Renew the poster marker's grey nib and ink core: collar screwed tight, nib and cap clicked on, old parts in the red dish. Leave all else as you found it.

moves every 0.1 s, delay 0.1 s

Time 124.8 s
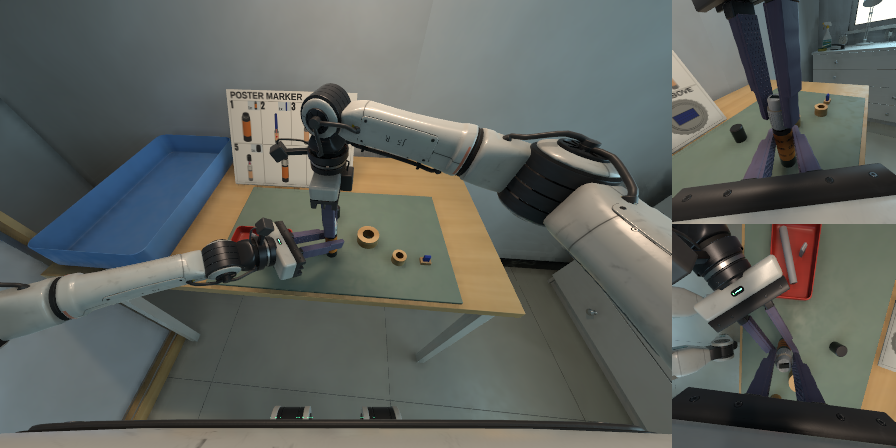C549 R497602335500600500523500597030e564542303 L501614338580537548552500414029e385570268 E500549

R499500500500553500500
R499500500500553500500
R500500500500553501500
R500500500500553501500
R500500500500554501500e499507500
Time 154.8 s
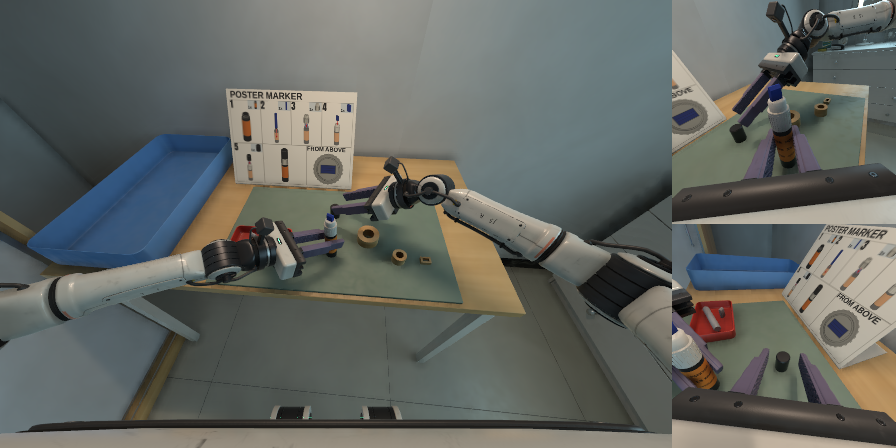C549 R502613368427555542550500587055e600571283 L501613338580536548552500414028e385570268 E500549

R493514504
R491519505500501500494
R491519505
R493515505
R495510504
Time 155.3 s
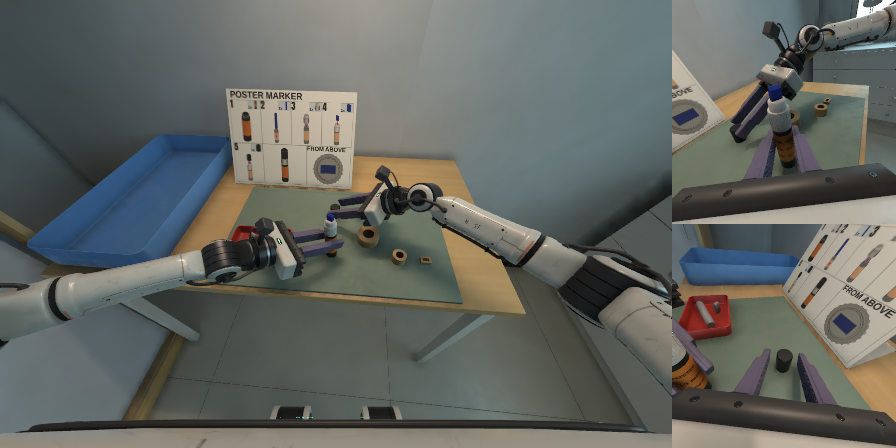C549 R499620370427555542550500587049e594575284 L501613338580536548552500414028e385570268 E500549

R497505502
R499502501
R500501500
hold
R500500500500500500460
R500500500500500500460
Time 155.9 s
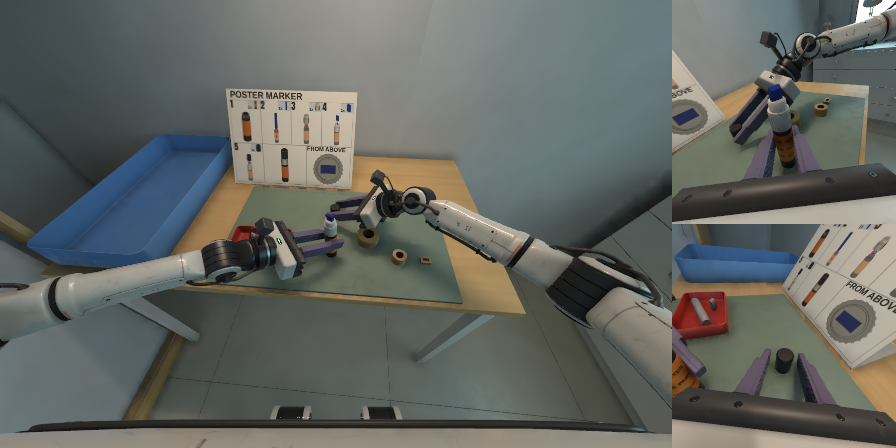C549 R497623371428554542550500586049e592576284 L501613338580536548552500414028e385570268 E500549

R500500500500500500460
hold
R500501501500500500462
hold
hold
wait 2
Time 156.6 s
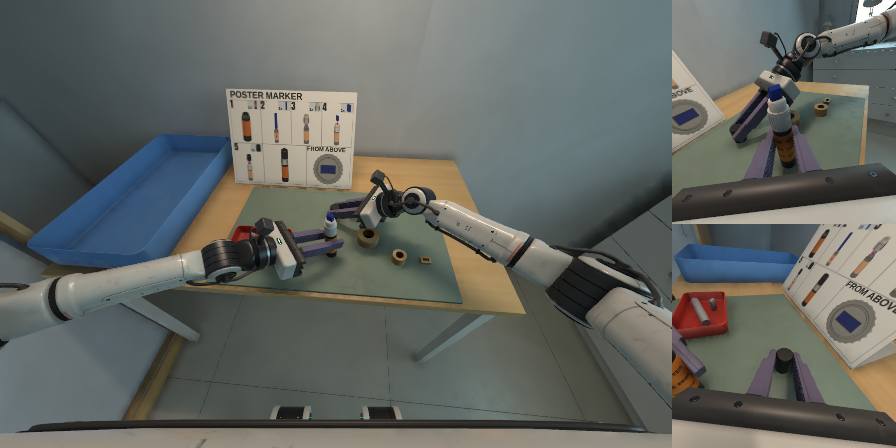C549 R497623371427554542550500586029e592576284 L501613338580536548552500414028e385570268 E500549

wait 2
R500494500
R500486500
R500473500
R500463500e510480506
R499455497
